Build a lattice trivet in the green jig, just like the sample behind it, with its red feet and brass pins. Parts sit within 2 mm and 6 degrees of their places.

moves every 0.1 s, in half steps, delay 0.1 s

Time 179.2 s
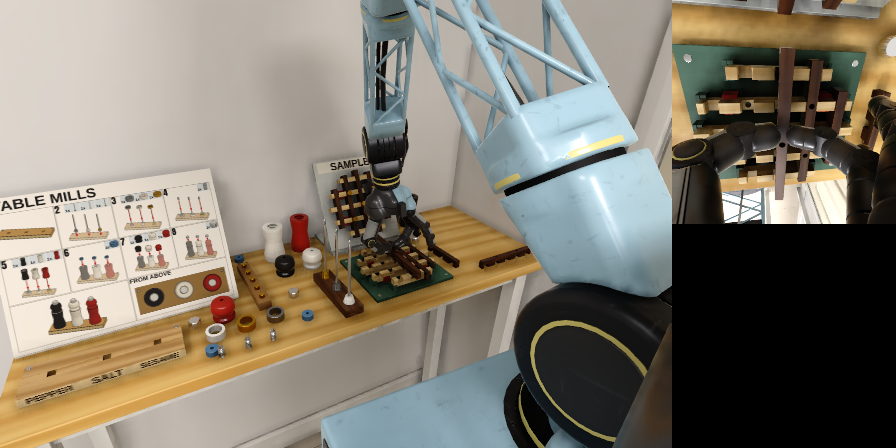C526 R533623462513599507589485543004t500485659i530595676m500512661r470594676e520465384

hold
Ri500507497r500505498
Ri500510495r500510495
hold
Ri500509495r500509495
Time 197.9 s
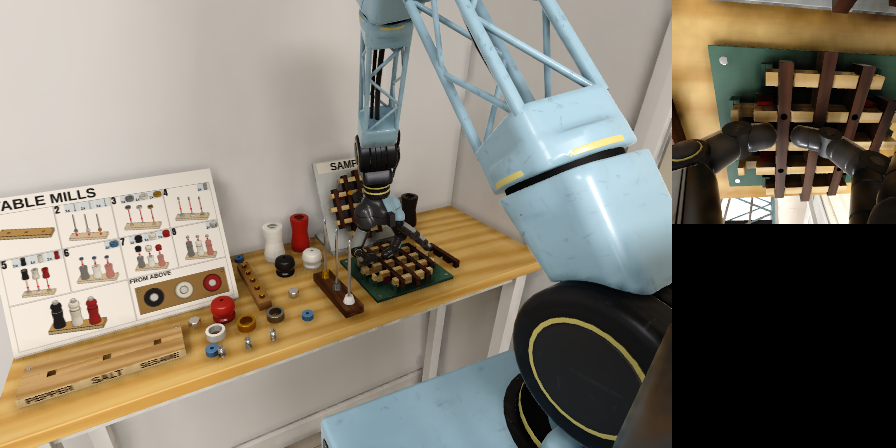C526 R525629458508600503589492544012t500481658i530625657m500516660r470624657e521467387

R506486500
R515476502
R545474509501500502500
R574484518
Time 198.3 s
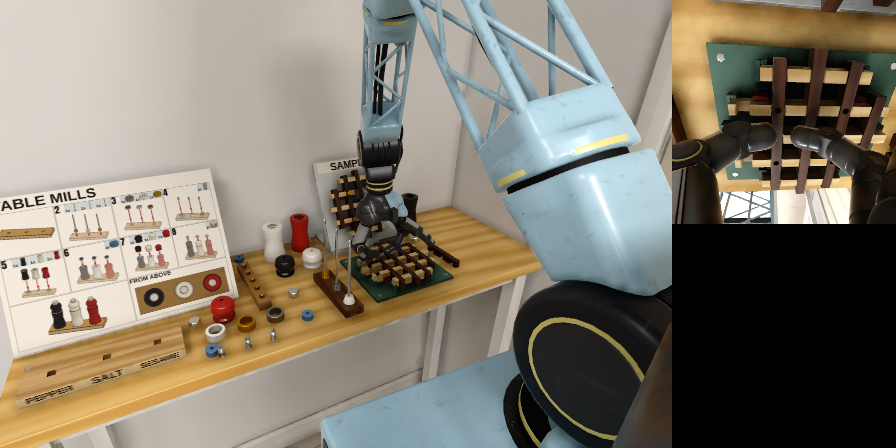C526 R527625459507600503589492544012t500481658i530625657m500516660r470624657e522465386

R598492524500498503500
R606498524498498504500
R612500525
R609500524498498501500
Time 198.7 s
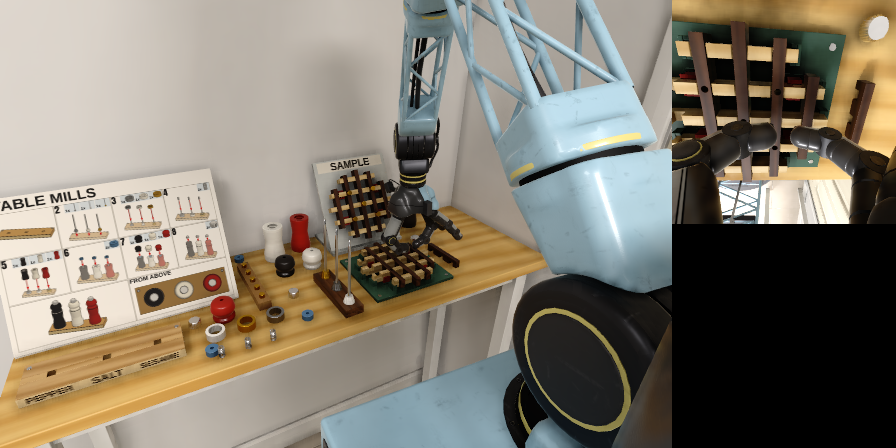C526 R548624464505600502589494545012t500481658i530625657m500516660r470624657e535464389

R602504522498496501500
R589508520
R562518513
R531522508501500502500
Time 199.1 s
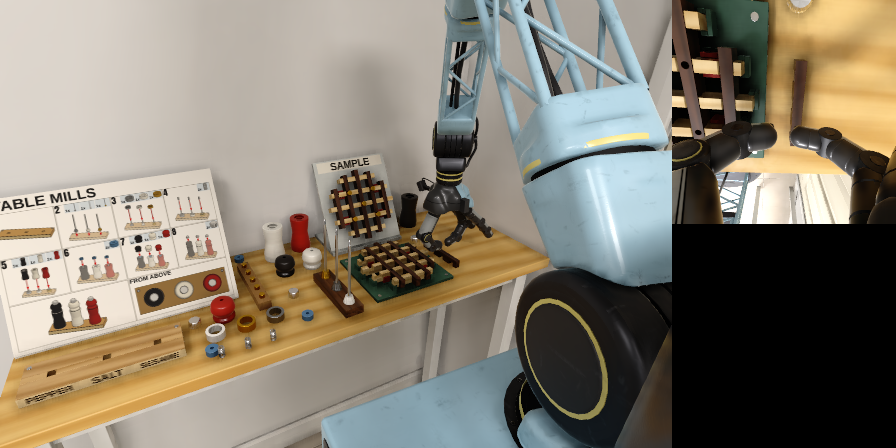C526 R569626469504600501588496547012t500481658i530625657m500516660r470624657e549467396

R510516502
hold
hold
hold
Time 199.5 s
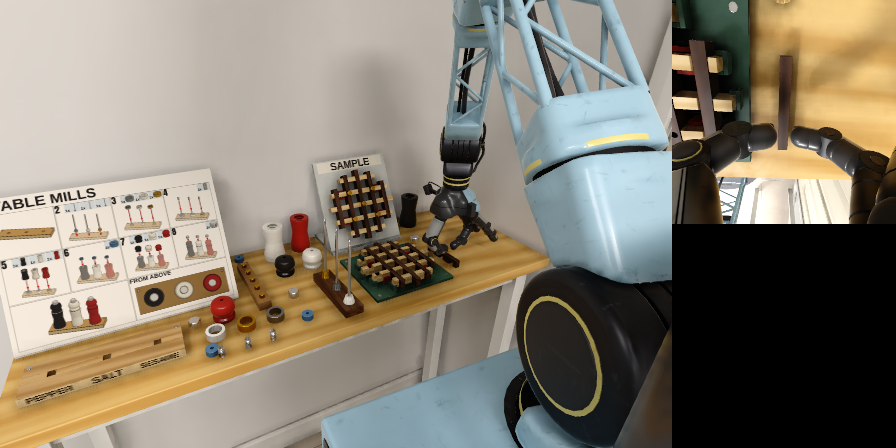C526 R570628469503600502588496547012t500481658i530625657m500516660r470624657e551468397

R501508502
R501518502
R500524500500498500500
R502520499
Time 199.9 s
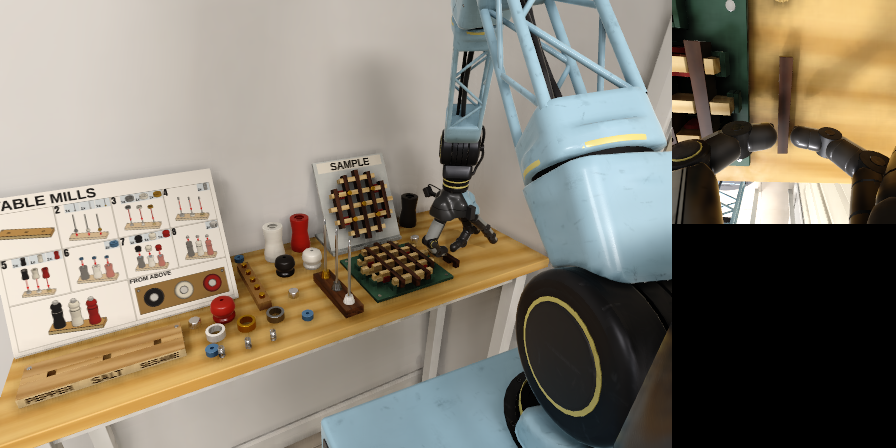C526 R570630469503600502588496547012t500481658i530625657m500516660r470624657e551469398

R502512499
hold
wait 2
Rt500504499m500497500
Rt500505499m500495500
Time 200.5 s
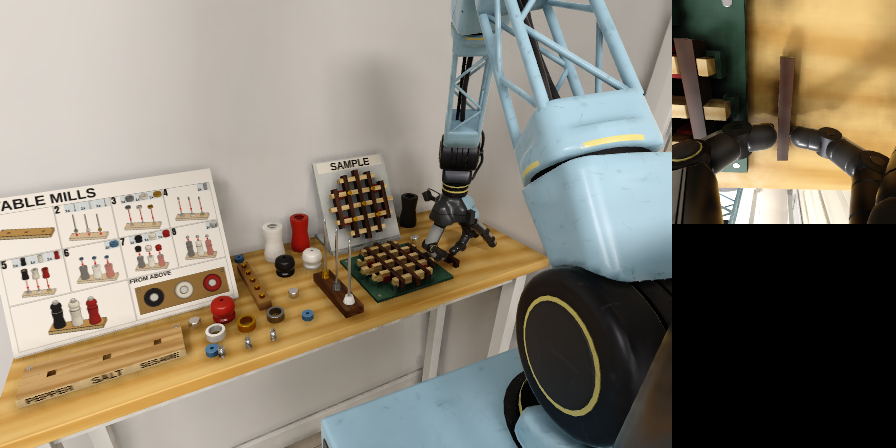C526 R570633469503600502588496548012t500481658i530625657m500516660r470624657e551471400

hold
Rt500504500m500495500
Rt500501499m500497498r500499501
Ri500497502m500495497r500496504
Rt500503498i500496503m500494496r500495505
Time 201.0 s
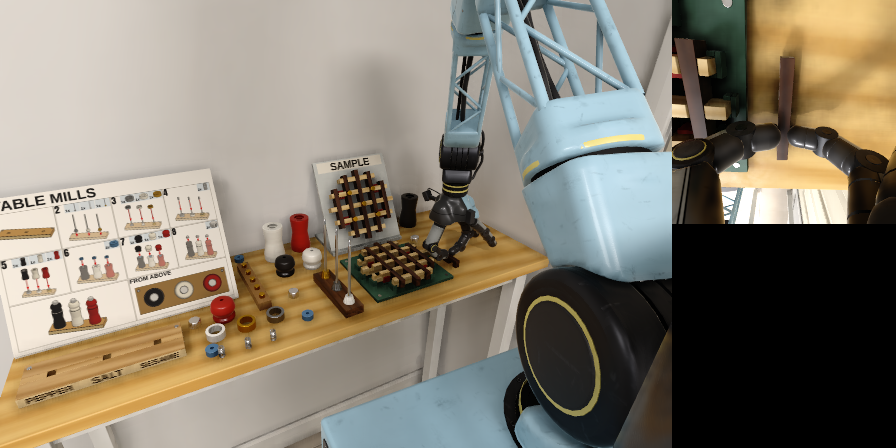C526 R570632469503600502588496548006t500484658i530625657m500513660r470624657e551471400

Ri500496503m500495498r500493506
Ri500494505r500496503
Ri500494505m500494498
R500494500t500504498i500493505m500493497r500497502
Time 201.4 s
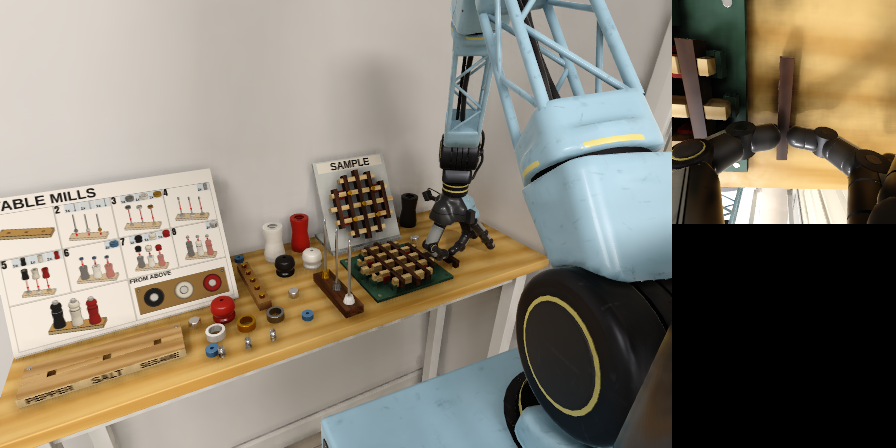C526 R570632469503600502588496548005t500484658i530619662m500513660r470617663e551471400

R499478498t500505498i500494504r500494504
R486456493i500494504m500492496r500493505
R464438483500502500500t500506497i500495504m500491495r500493505
R438438475i500494504m500490495r500494504
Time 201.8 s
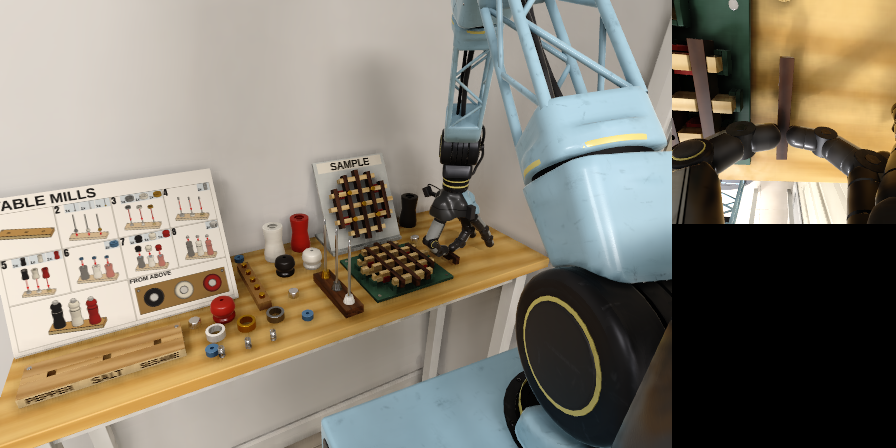C526 R569628468503600502588496548005t500484658i530612667m500512660r470613666e551468397

R415452463500502500500t500507496i500495503m500489494r500494504
R401472456500504500500
R395488453t500508495i500496502m500488493r500495503
R394496455498502501500t500509495i500496502m500487493r500496502
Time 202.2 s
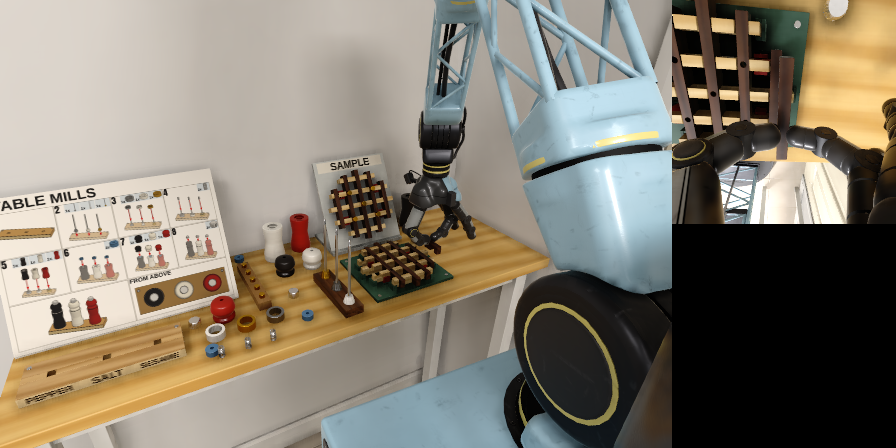C526 R553618461503600503589496545005t500484658i530606671m500512660r470606671e541460386

R395500453498502501500i500495503r500496502
R398504453500504500500i500495503m500486492r500496502
R405512458t500510494i500495503m500485491r500495502
R427522468i500495502m500484491r500495502
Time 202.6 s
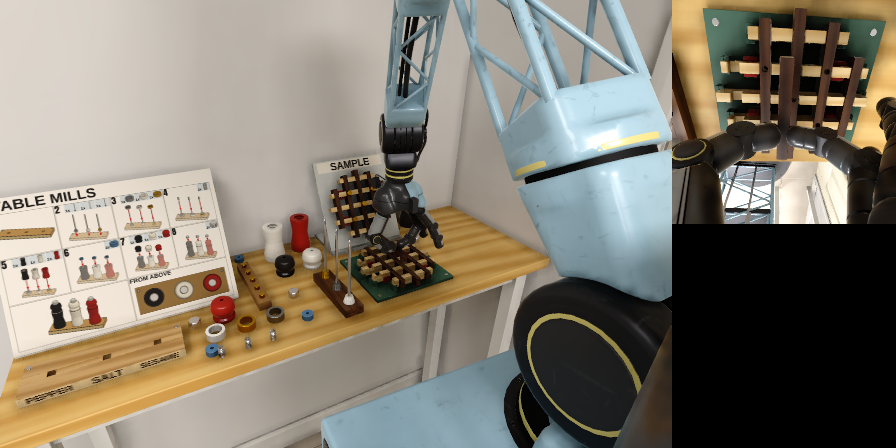C526 R531617451503600503590496543005t500485658i530601673m500512660r470602673e530457378

R460530482498500501500r500495502
R485526492
R497514500i500499501
R500502500
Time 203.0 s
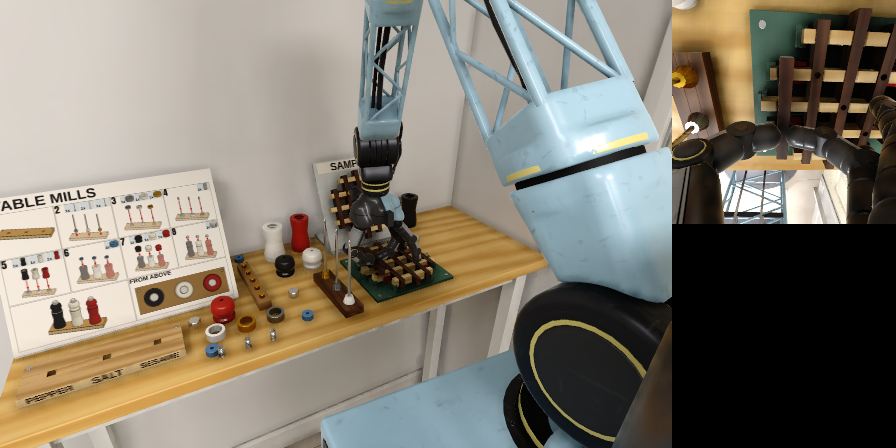C526 R521623447503600502590496543004t500485658i530596676m500512660r470596675e523459378

hold
hold
Ri500510495r500510495
hold
Ri500510495r500510495
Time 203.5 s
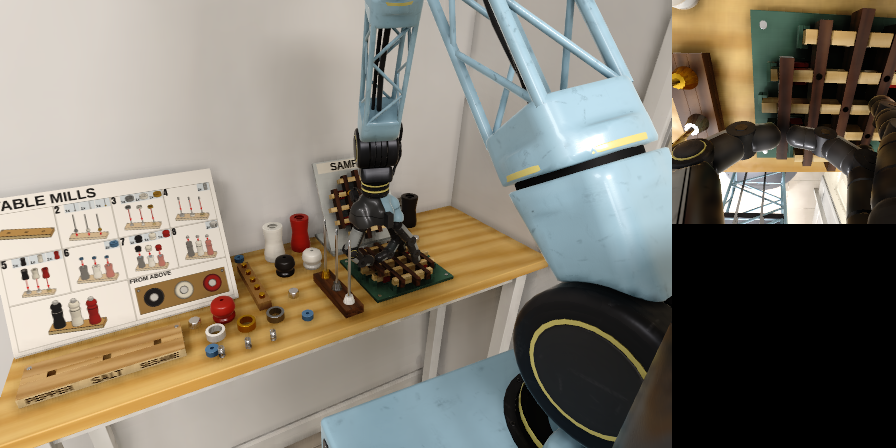C526 R521623447503600502590496543004t500485658i530600674m500512660r470600674e524459378

Ri500509494r500509494
Ri500509494r500509494
Ri500509494r500509494
Ri500509494r500509494
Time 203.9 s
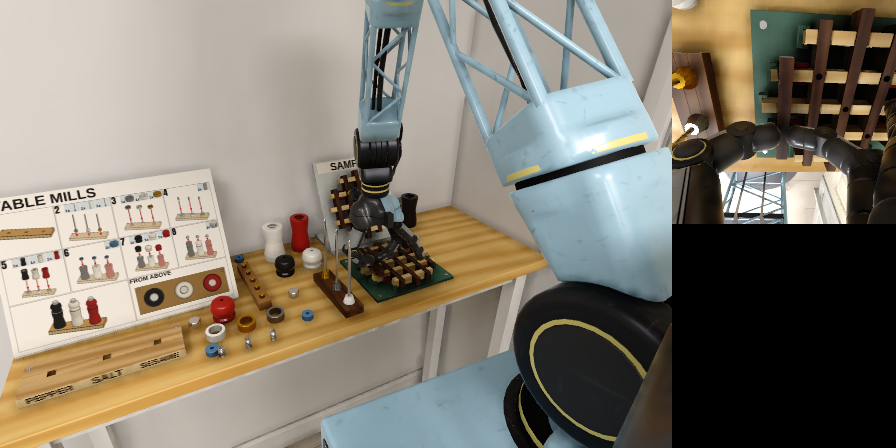C526 R521623447503600502590496543004t500485658i530610669m500512660r470610668e524459378

Ri500508494r500509493
hold
hold
hold
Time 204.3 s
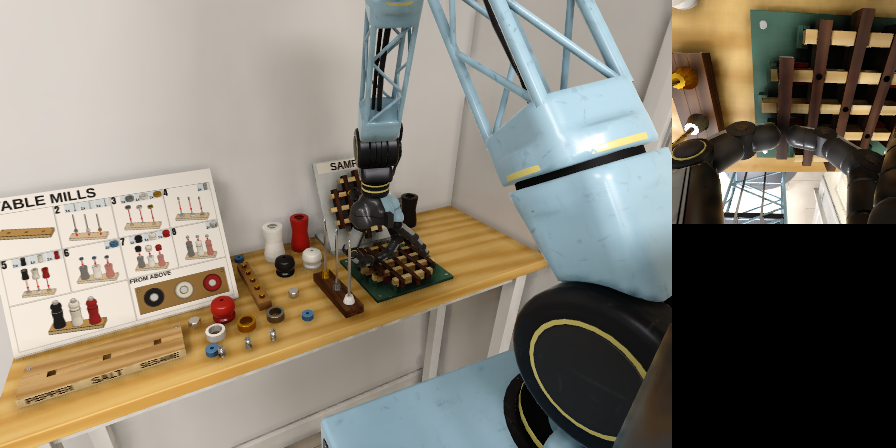C526 R521623447503600502590496543004t500485658i530620661m500512660r470620660e524459378

R502502499502498499500
R502504499
R500508497
R500510500
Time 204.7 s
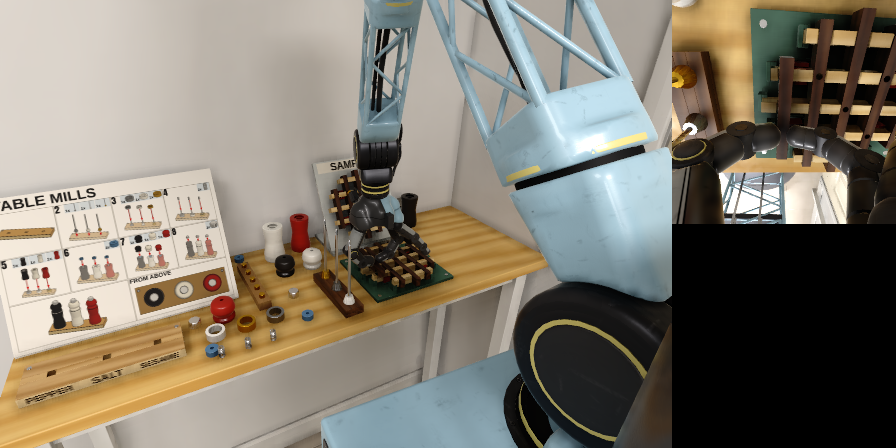C526 R521623446504600503590495544004t500485658i530620661m500512660r470621659e523459378

R500510500
R500510500501500502500
R500510500
R500510500
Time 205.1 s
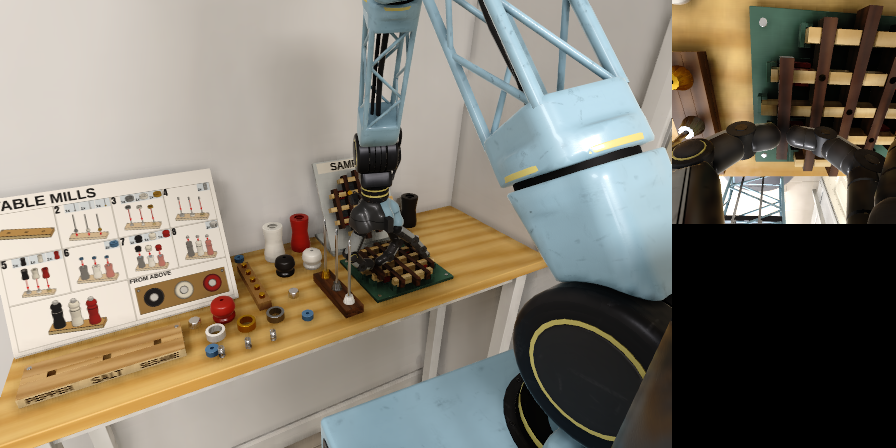C526 R521626446503600503590495544004t500485658i530620661m500512660r470621659e523460380

R498508501
R500498500
hold
hold
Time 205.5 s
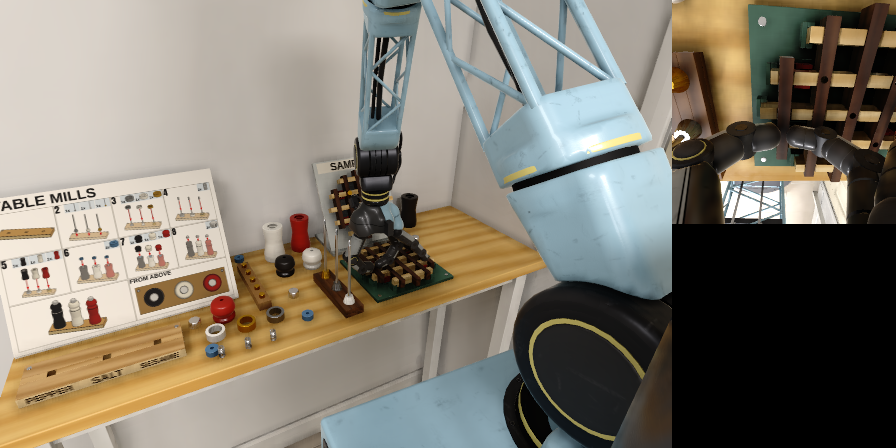C526 R521627446503600503590496544004t500485658i530620661m500512660r470621659e523461380

hold
hold
hold
hold
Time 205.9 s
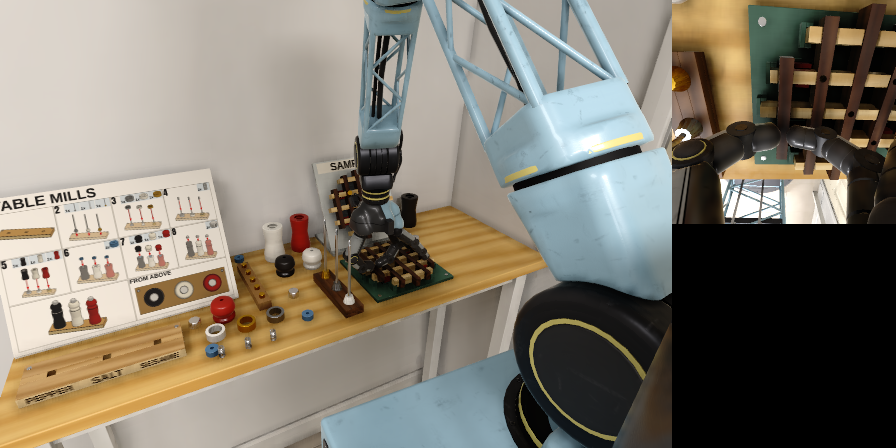C526 R521627446503600504590496544004t500485658i530621661m500512660r470621659e523461380

R500500497
hold
R502500499499498498500
R503502500
R503502500500500500500
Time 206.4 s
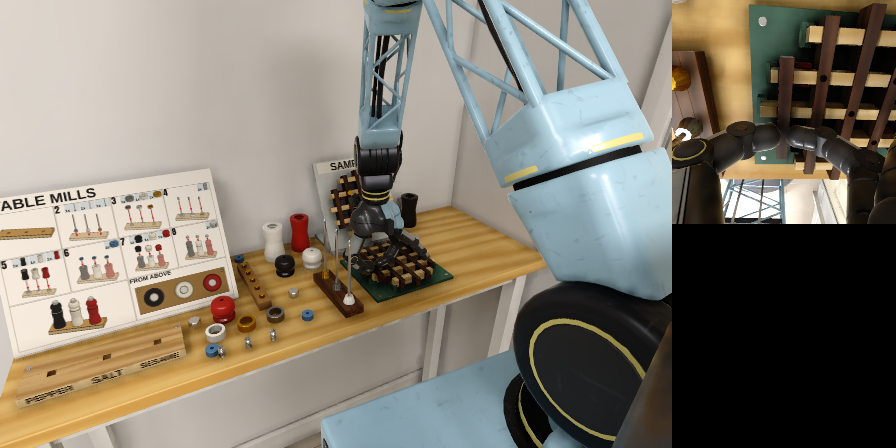C526 R521627446503600503590495544004t500485658i530621661m500512660r470621659e523461380

R501502502
R500502503
R497500503
hold
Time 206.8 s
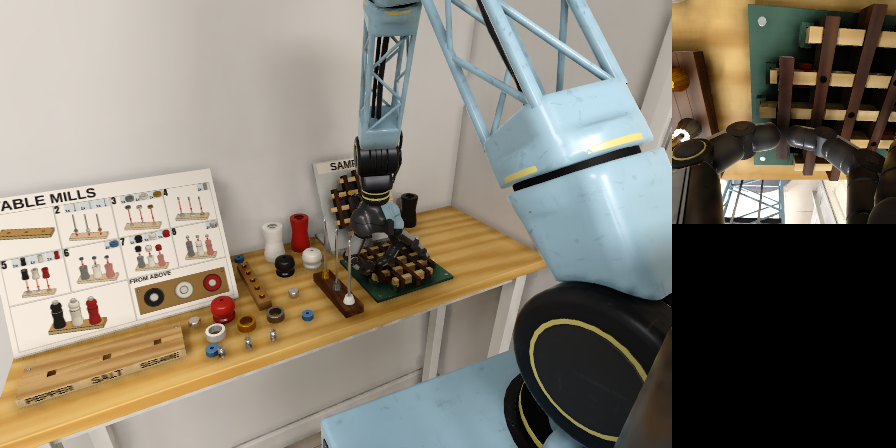C526 R521627447503600503590496544004t500485658i530620661m500512660r470621659e523461381

R497500497
hold
R499502496
R502502496
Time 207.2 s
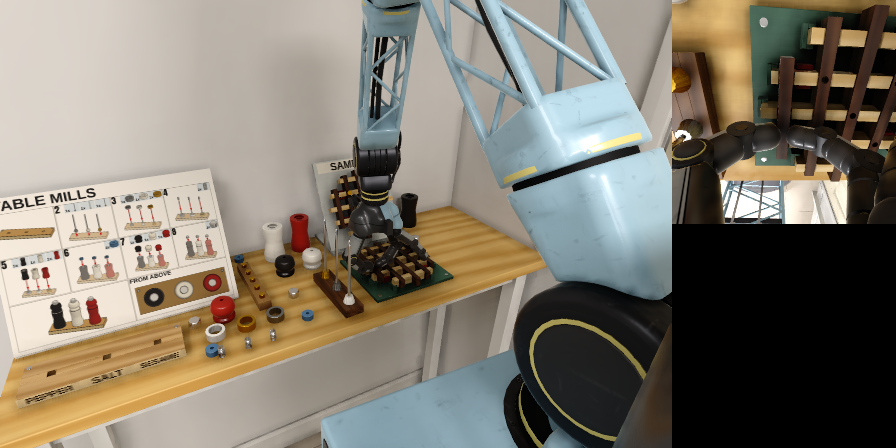C526 R521627446503600503590495544004t500485658i530621661m500512660r470621659e523461381

hold
R503502500
hold
R501500502
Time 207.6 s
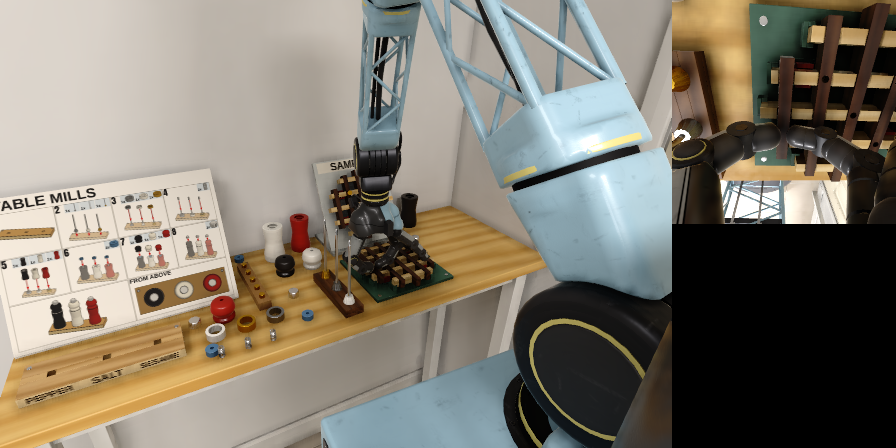C526 R521627446503600504590495544004t500485658i530621661m500512660r470621659e523461381

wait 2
R500500500
hold
R500502500
R500506500
